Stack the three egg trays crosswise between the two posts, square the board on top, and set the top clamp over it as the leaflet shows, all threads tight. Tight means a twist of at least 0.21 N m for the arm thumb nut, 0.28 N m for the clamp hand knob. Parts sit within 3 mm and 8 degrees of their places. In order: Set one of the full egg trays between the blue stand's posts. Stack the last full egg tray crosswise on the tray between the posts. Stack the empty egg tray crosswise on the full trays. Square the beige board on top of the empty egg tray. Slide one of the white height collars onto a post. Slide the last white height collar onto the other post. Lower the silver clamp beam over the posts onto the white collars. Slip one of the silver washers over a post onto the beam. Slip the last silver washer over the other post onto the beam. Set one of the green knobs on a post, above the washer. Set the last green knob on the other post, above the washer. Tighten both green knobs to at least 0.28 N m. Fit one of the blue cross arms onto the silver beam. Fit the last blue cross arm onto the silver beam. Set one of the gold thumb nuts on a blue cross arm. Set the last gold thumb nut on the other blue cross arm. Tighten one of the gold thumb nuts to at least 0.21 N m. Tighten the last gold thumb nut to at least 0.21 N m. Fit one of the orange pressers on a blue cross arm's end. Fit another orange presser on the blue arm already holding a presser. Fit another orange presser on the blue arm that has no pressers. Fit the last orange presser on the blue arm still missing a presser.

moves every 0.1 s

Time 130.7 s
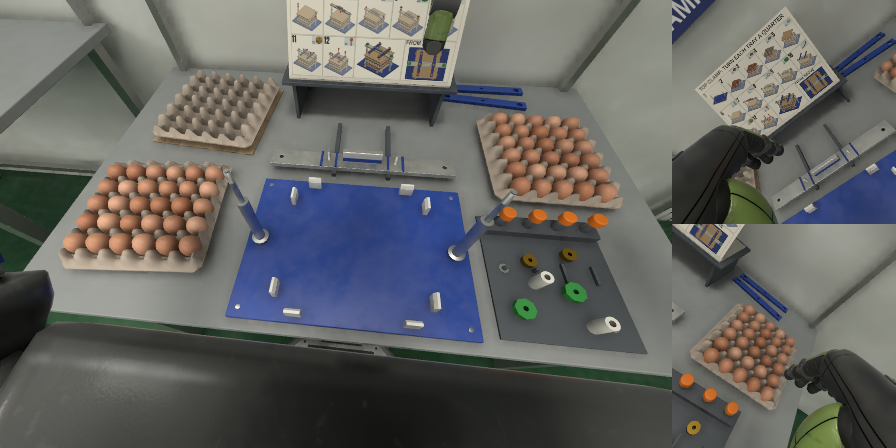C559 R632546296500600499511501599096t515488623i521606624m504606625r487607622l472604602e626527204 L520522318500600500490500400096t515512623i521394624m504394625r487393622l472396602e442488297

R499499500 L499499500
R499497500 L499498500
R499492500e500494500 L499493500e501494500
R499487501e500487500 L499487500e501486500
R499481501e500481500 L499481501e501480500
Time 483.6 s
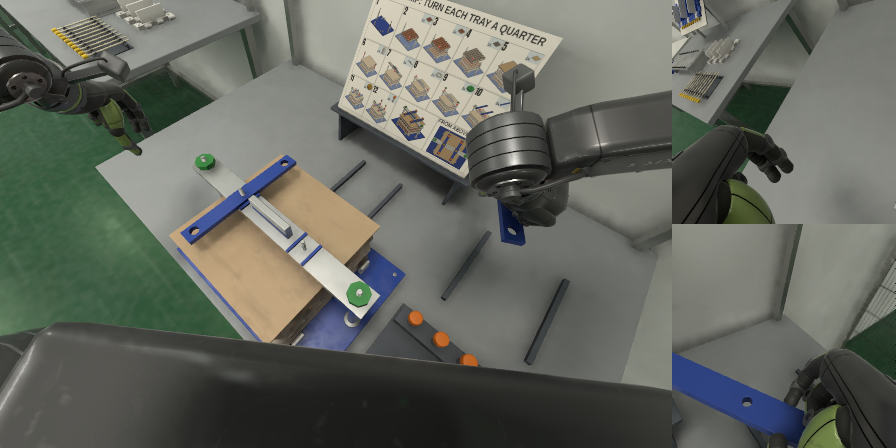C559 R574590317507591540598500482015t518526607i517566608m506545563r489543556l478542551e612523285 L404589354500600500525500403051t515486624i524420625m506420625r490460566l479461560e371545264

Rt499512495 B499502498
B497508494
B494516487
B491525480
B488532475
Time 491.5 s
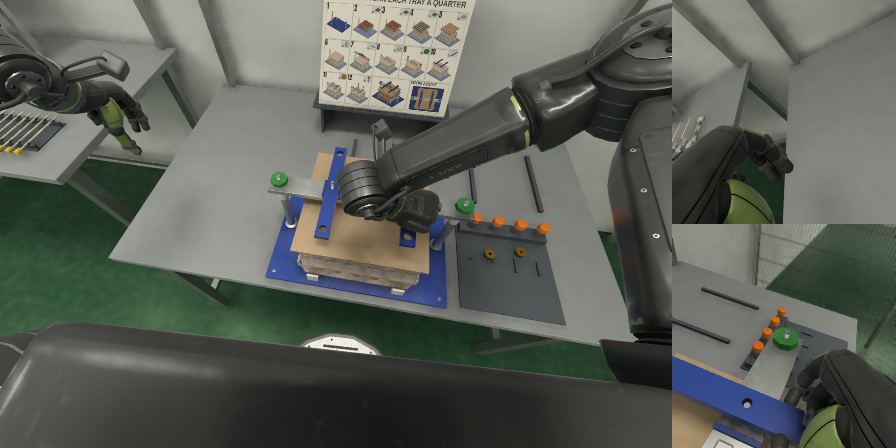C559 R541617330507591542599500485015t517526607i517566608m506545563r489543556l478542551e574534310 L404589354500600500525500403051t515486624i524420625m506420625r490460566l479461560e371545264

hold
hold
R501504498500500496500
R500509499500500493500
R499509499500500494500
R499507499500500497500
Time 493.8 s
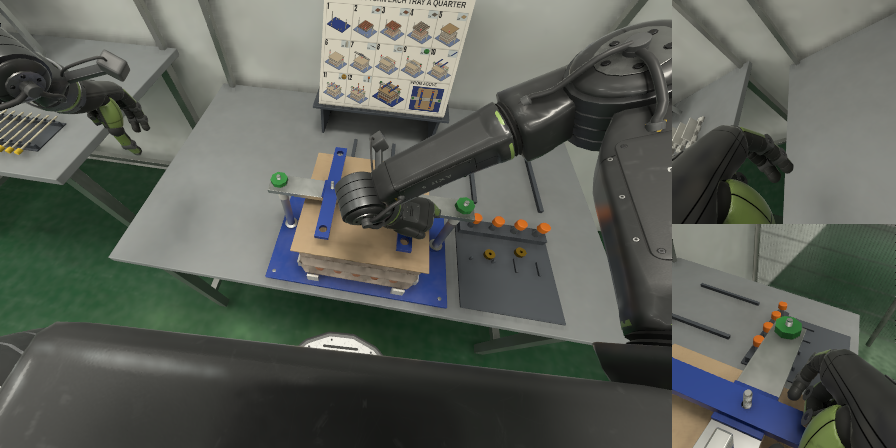C559 R541622330507590543599500485028t515517608i516577608m506544566r490542559l478540553e572538311 L404589354500600500525500403051t515486624i524420625m506420625r490460566l479461560e371545264

Rt500499499m500500506r500499506l500500504
R501496499t502507499i501495500m500500507r501498507l500499506
R501490499
R501481499i501495500r500500503
R501473499t500502500i500496500
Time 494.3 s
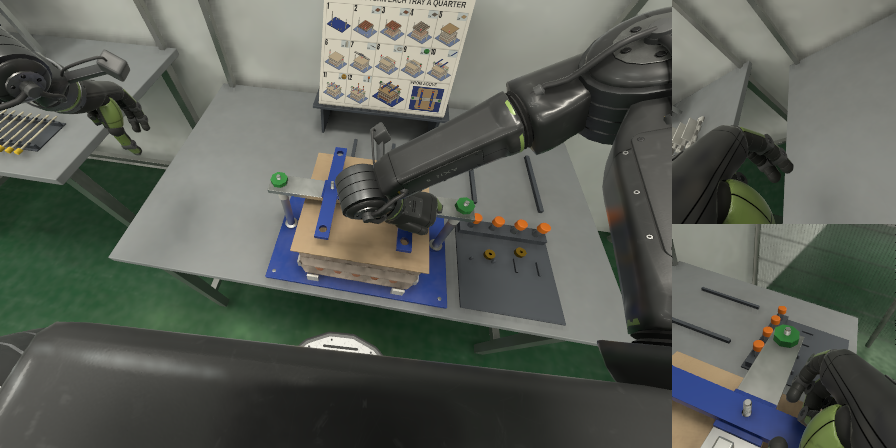C559 R541616330507590543599500485020t517523607i517572608m506544574r490540566l478539560e573535310 L404589354500600500525500403051t515486624i524420625m506420625r490460566l479461560e371545264

R501472499
R501478499t500497500i500499500
R501486500t500500499i501496499m500500499r500500499l501500499
Rt500501500i500499500m500499500r500500499l501500500
R501498499t500504499i500496499m500500499l501500499
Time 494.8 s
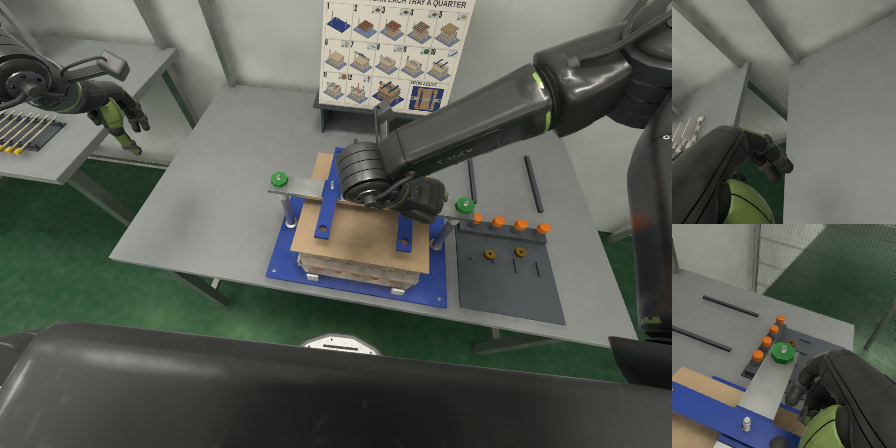C559 R541608330507590543599500485017t517523606i517568607m506543574r490540566l479539560e575529308 L404589354500600500525500403051t515486624i524420625m506420625r490460566l479461560e371545264

Rt500501500i499502500m500500501r500500501
Ri500502500
Rt500499501i500503502
Rt501494509i500509511m499501511
Rt503484516i501522517m498512532l500500501
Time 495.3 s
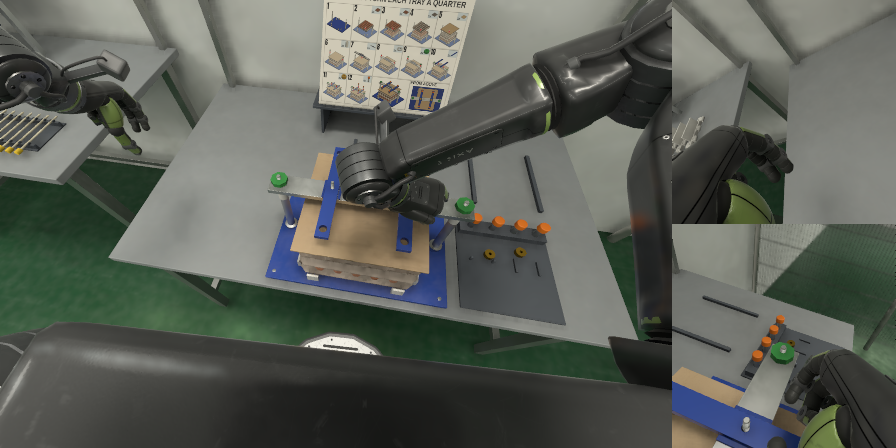C559 R541608330507590543599500485023t517521611i517575615m506543581r490540566l479539559e575529308 L404589354500600500525500403051t515486624i524420625m506420625r490460566l479461560e371545264

Rt500472516i504531514m499541547
Rt500471509i505523506m501554539
Rt498480502i505510501m502545518
Rt498491499i504505499m502528503
Rt498496499m500513499
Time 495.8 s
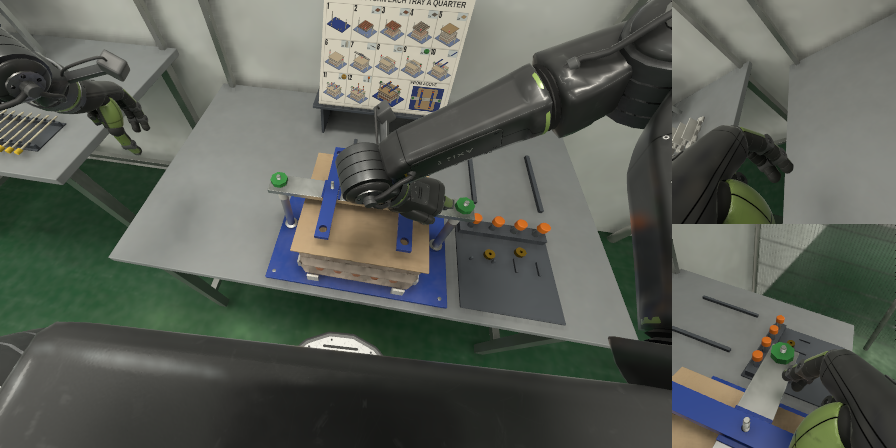C559 R541608330507590543599500485096t516489624i523603625m506602626r490540567l479539560e575529308 L404589354500600500525500403051t515486624i524420625m506420625r490460566l479461560e371545264

Ri501503499
R501494499t499512501i500488501m500489500
R501486499499499500500t499512501i500488501m500489500
R513484499497499501500t499514501i500488500m500489500
R534488499496499501500t500511500i500491500m500489500
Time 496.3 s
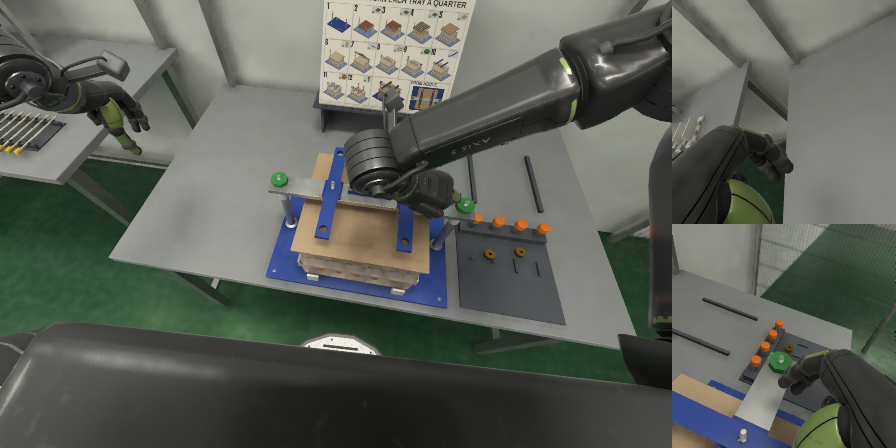C559 R545603330506591540599500486075t515502625i524591626m506593626r490540567l479539560e579526306 L404589354500600500525500403051t515486624i524420625m506420625r490460566l479461560e372545264

R554495499495498500500t500512500i500489500m500488500e547490479
R565501499494498500500t500511500i500489500m500488500e554493472
R568505498493498501500t500511500i500490500m500488500e555498466
R569507498493498500500t500501500i500498500m500496500r500500499
R568506498494498500500t500505499i500497499m500497499l500500499
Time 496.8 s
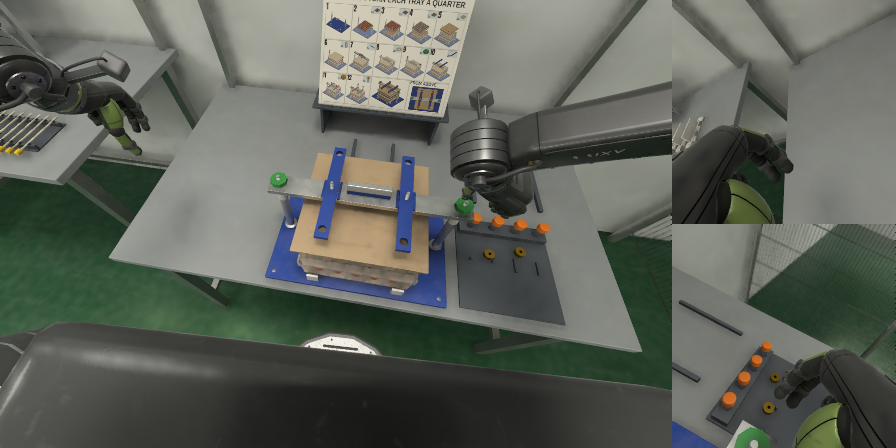C559 R579606329503596529600500490048t515515625i524578626m506578626r490540566l479539560e607524290 L404589354500600500525500403051t515486624i524420625m506420625r490460566l479461560e371545264

R568507498494499500500t500502500i500495500m500496500e549519455
R569508498494499500500t500504500i500495500e547532451
R569510498494498500500t500501500i500499500m500499500e537533453
R567515499494498500500t501510499i500496499m500496499r500500499l500500499e526530460
R563523499494498500500t500502500i500499500m500499500r500500501l500500501e518528468
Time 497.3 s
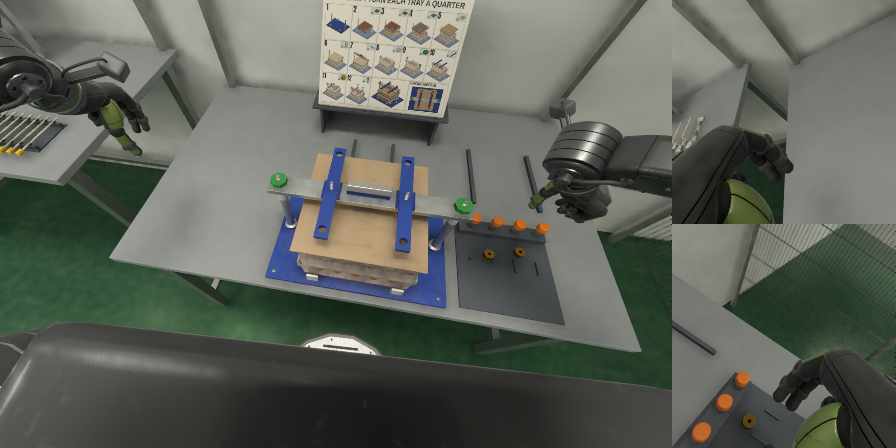C559 R615613328501599517600500494036t515522624i524573625m506573625r490540565l478539559e629538265 L404589354500600500525500403051t515486624i524420625m506420625r490460566l479461560e370546264

R555535499493498499500t500506499i500496499m500496499r500500499l501500500e509526483
R542548499492498499500t499497500i500501500m500501500r500500501l501500501
R526558500493498500500
R511563501494498500500e491525522 Le500498501
R502564501495498500500e487529527
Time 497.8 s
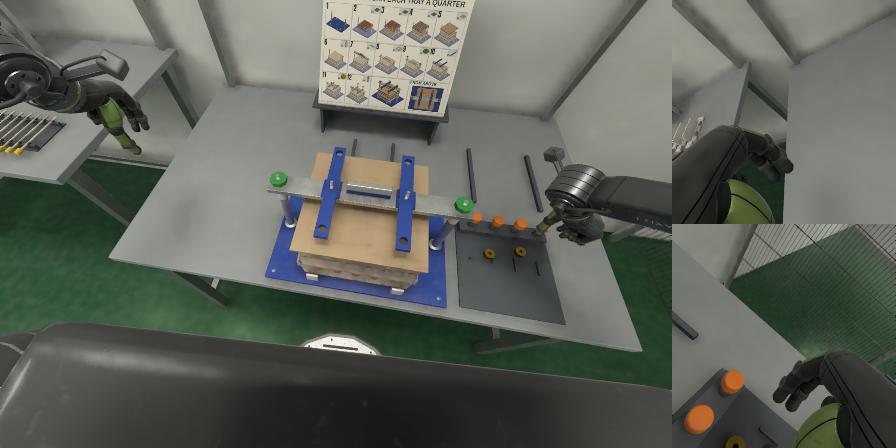C559 R632642327501600503600499498037t515521624i524573625m506573625r490540566l479539560e629550265 L404588354500600500525500403051t515486624i524420625m506420625r490460566l479461560e371546264

R498559500495498500500e485527526
R497546500
R497532500499500500500
R498518499
R499506499
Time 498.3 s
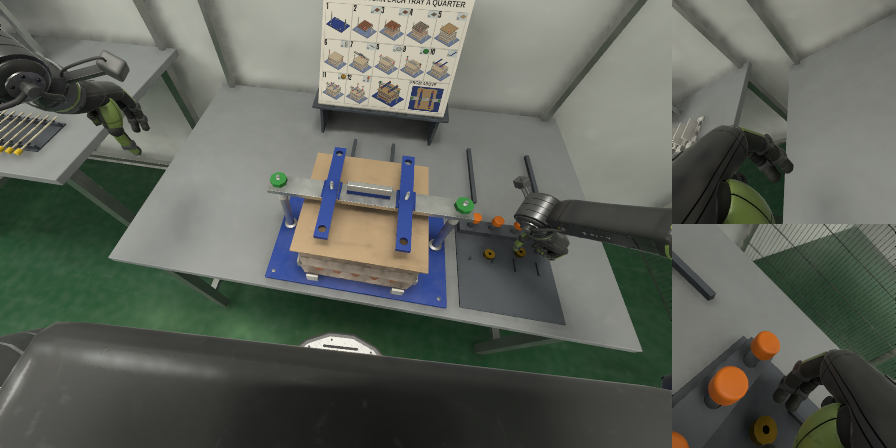C559 R632661326501600499600499499038t515520624i524573625m506573625r490540566l479539560e624561274 L404589354500600500525500403051t515486624i524420625m506420625r490460566l479461560e371545264

hold
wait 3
R499499500
hold
R499499500
hold
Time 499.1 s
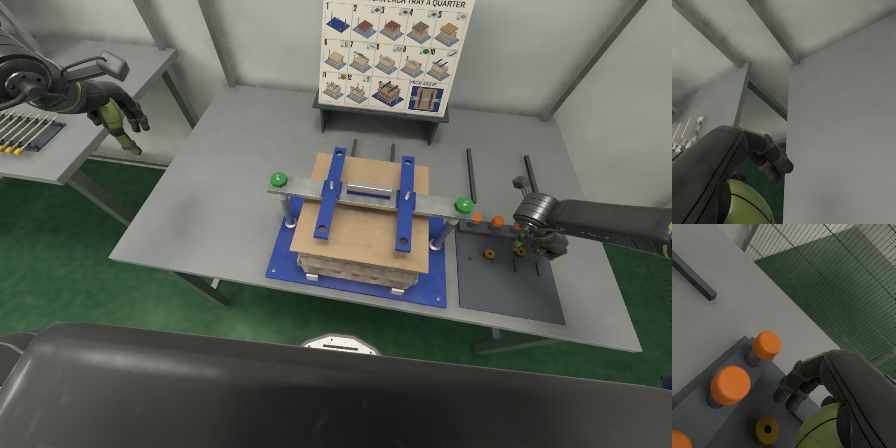C559 R631661327501600499600499499038t515520624i524573625m506573625r490540566l479539560e623561275 L404589354500600500525500403051t515486624i524420625m506420625r490460566l479461560e371545264

hold
hold
R499506498500499501500
R498512498
R499515499501499500500
R500513499
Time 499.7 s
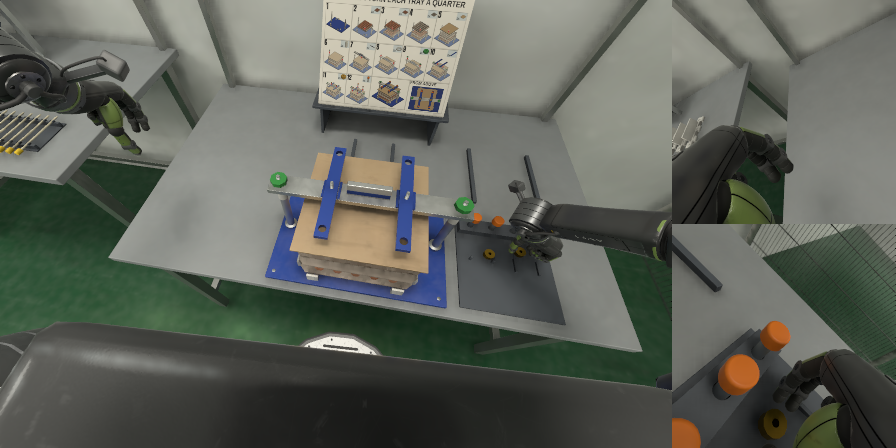C559 R631665327500600499600500500038t515520624i524573625m506573625r490540566l479539560e622564276 L404589354500600500525500403051t515486624i524420625m506420625r490460566l479461560e371545264

R500508498500500500500
hold
hold
Rt500505500i500495500m500495500
Rt500511500i500489500m500489500
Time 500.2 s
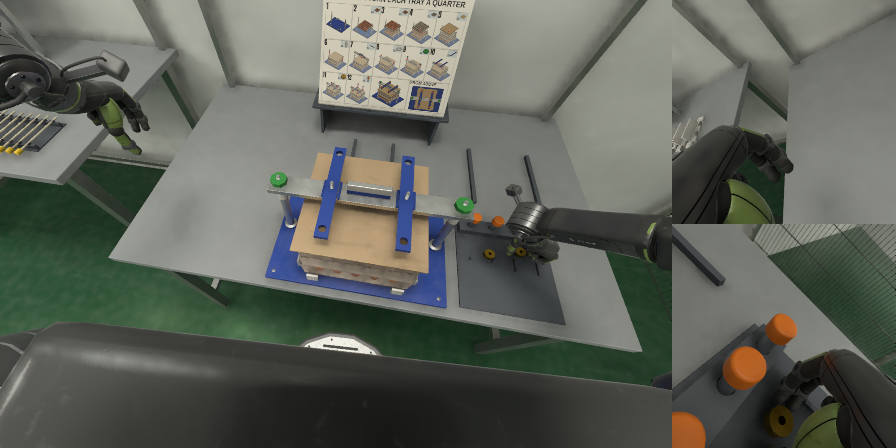C559 R631668326500600499600500500033t515523624i524571625m506571625r490540566l479539560e621565276 L404589354500600500525500403051t515486624i524420625m506420625r490460566l479461560e371545264

Rt500508500i500492500m500492500
Ri500499500m500499500r500500499l500500499
Rt501509498i499498499m500498499r500500497l500500498
Rt502515495i499494498m500495497l500500497
Rm500494497r500500497l501500497
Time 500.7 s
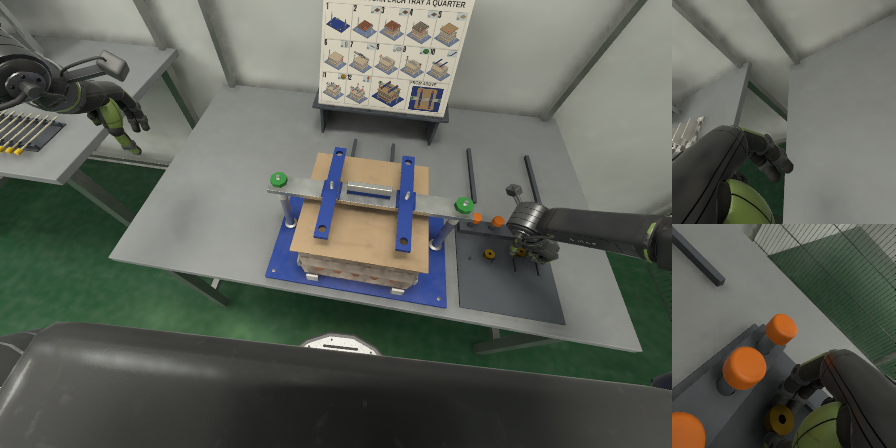C559 R631668326500600499600500500020t515531623i524566625m506565624r490540564l479539557e621565276 L404589354500600500525500403051t515486624i524420625m506420625r490460566l479461560e371545264

Rt501508498m500495498r500500497
R500498500m500495499r500500497l501501497
R500491500r500500497
R500481499500501500500t500509498m500496499r500500497l500500498
R500469499500506500500r500501497l500500498
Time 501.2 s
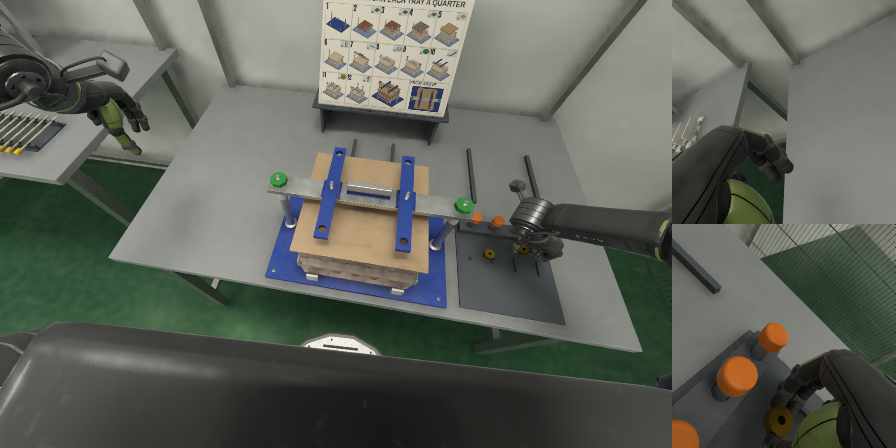C559 R631662326500600499600500498020t515530624i524565625m506564625r490540559l479539554e623563275 L404589354500600500525500403051t515486624i524420625m506420625r490460566l479461560e371545264

R501457499500511500500
R500445500500516500500t501510498r500501498l500501498
R499437500500521500500t501512497i499493499m500495499
R492434501500524500500t501514496i499493498m500494498r499501499l500501499
R482436502500526500500t501514496i499492498r499501499l500501499e496477510
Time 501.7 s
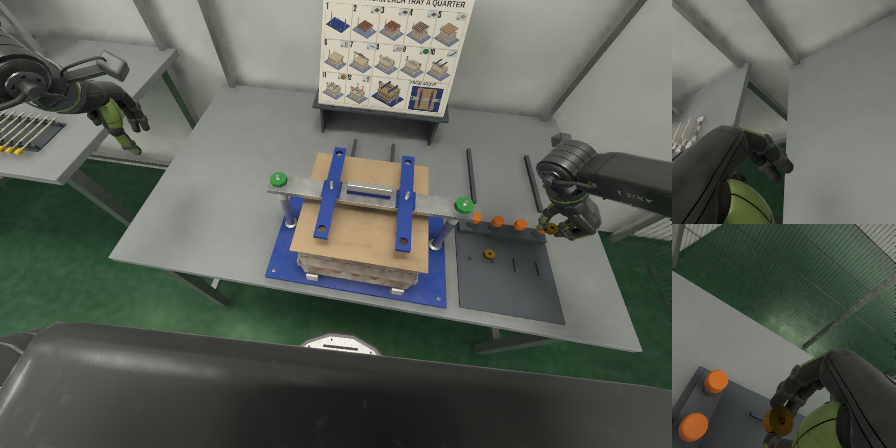C559 R628632327500600500593500463020t515530624i524565625m507564625r490541557l479541551e626552271 L404589354500600500525500403051t515486624i524420625m506420625r490460566l479461560e370546264

R467444505499527500500t501516495i499490497m499492497
R453454508499527500500r500501499
R443468509499526500500e473483536
R438476509500525500500e466478540
R436482509500524500500e462479538
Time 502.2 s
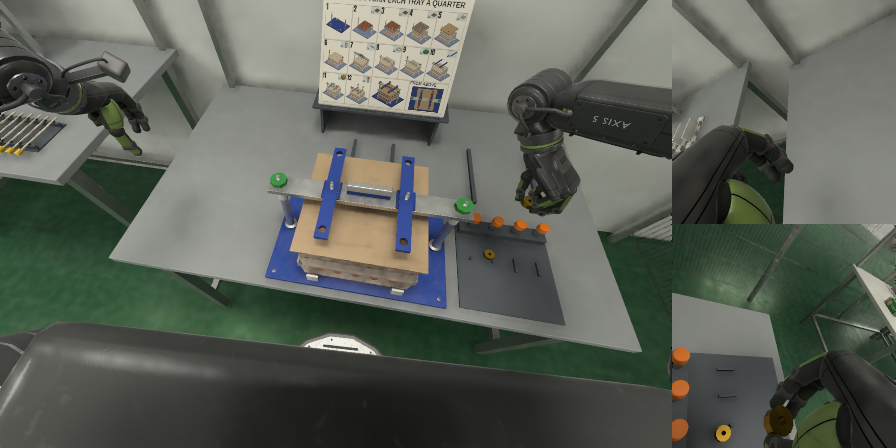C559 R601612332500600500565500424019t514530624i524565625m506564625r490542556l478541551e616541286 L404589354500600500525500403051t515486624i524420625m506420625r490460566l479461560e371545263

R435485509499523500500e459482535
R435487510500523500500e458488532
R434487510500523500500e459495528
R434488510500522501500
R434488509500522501500
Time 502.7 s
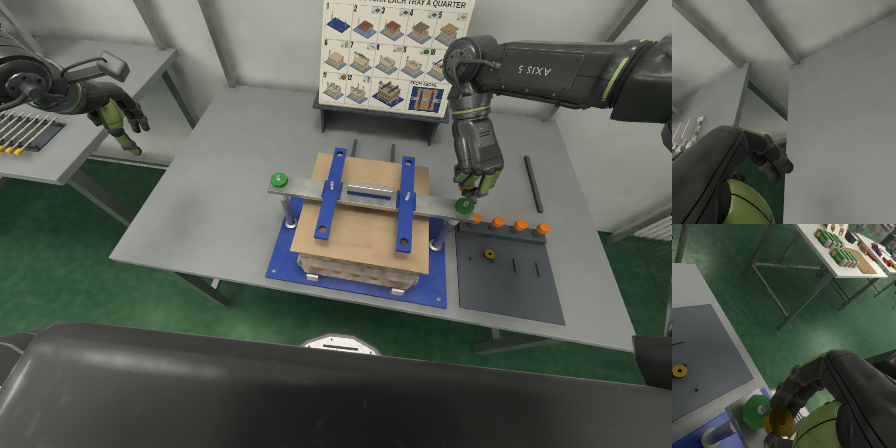C559 R566605338501600499529499404019t514530624i524565625m506564625r490542556l478541551e595536302 L404589354500600500525500403051t515486624i524420625m506420625r490460566l479461560e371546263

R434488509500523500500
R435488509501523500500
R434488510501522501500
R434488510501522501500
R434489509500523501500
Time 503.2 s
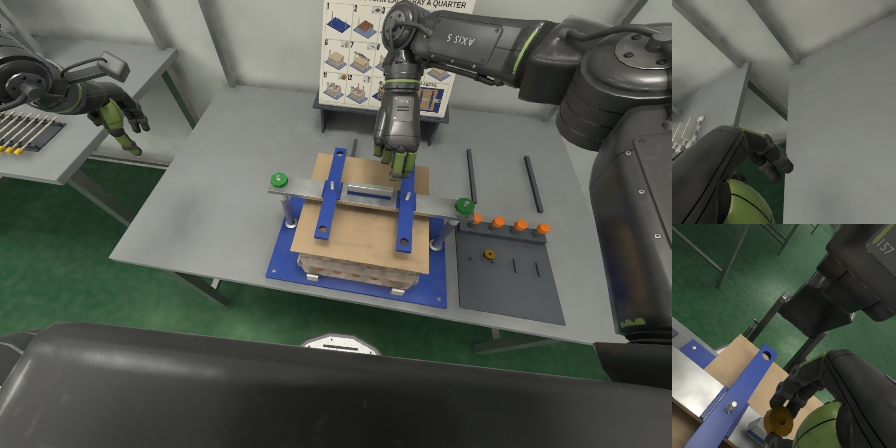C559 R530599344501600499488499401019t514530624i524565625m506564625r490542556l478541551e573538310 L404589354500600500525500403051t515486624i524420625m506420625r490460566l479461560e371546263

R435490509500523501500
R434492509501524501500e453512504
R436498509501525500500e454520500
R450513506501525500500e468523501
R468526503501522500500
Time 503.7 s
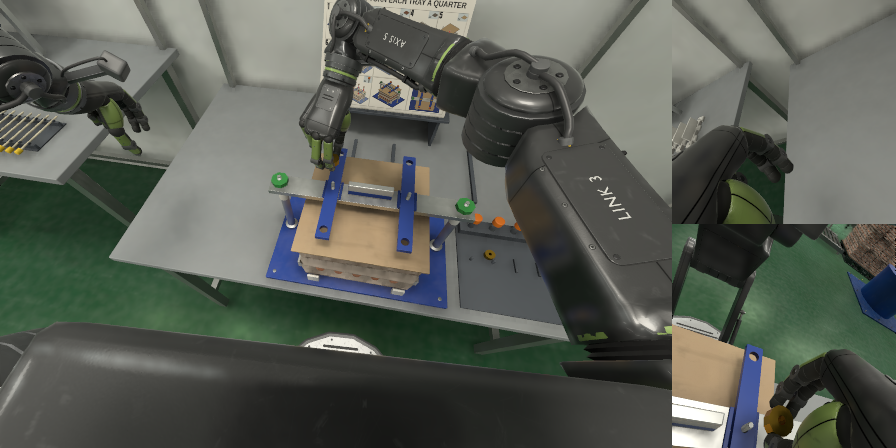C559 R500600349501600499446500416019t514530624i524565625m506564625r490542556l478541551e551546312 L405589354500600500525500403051t515486624i524420625m506420625r490460566l479461560e372545263

R485527502501516501500
R496521500501510501500e505519500
R501512499e503513500
R500504498500502501500t502513496i498492498m500494498r500501500l500501500
Rt502511497i499493498m500496498
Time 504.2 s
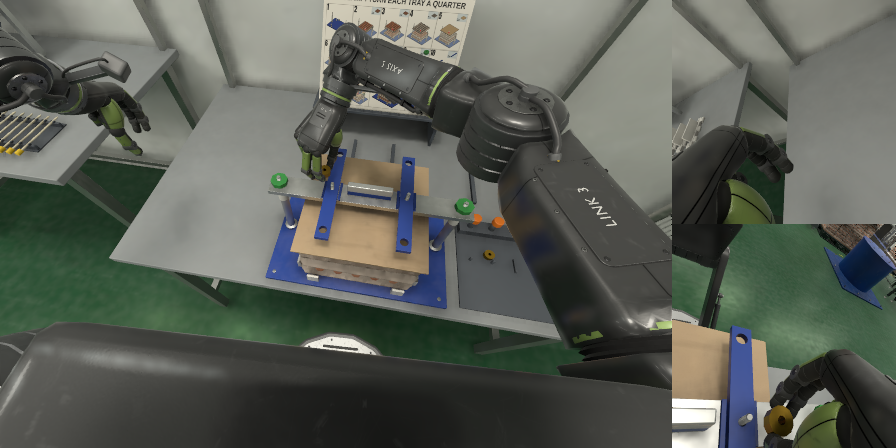C559 R497608350500600499436499423019t514530624i524565625m506564625r490543556l478542551e552553312 L404589354500600500525500403051t515486624i524420625m506420625r490460566l479461560e371545263

hold
hold
Rm500495499
R503498498
hold
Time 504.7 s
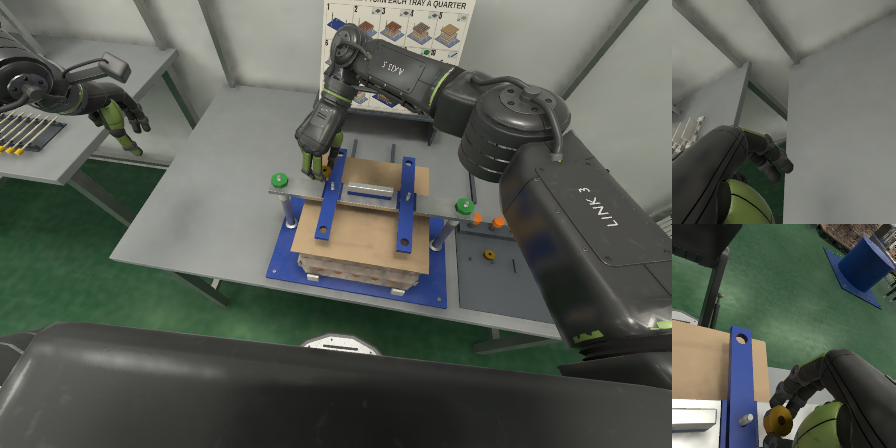C559 R497608350500600499436499423019t515530624i524565625m506564625r490543556l478542551e553553312 L404589354500600500525500403051t515486624i524420625m506420625r490460566l479461560e371546263

R502499498
hold
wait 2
R506500495501500500500
R511501492
R514502492501500501500
